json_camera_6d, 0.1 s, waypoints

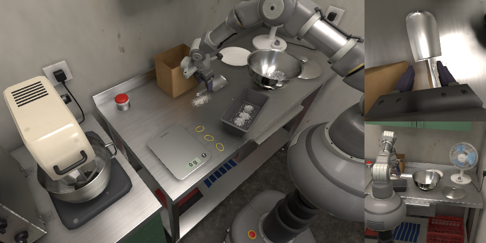R 110 -180 1068, 18 46 87, 62 63 -47, 57. Camera 734, 0 -66 -75
{"arm": {"position": [0.110, -0.180, 1.068], "rotation": [0.764, -0.623, 0.167, 0.619, 0.633, -0.465], "gripper": 0.057}}

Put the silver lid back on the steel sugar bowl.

{"arm": {"position": [0.114, -0.215, 1.029], "rotation": [0.764, -0.623, 0.168, 0.618, 0.632, -0.467], "gripper": 0.057}}
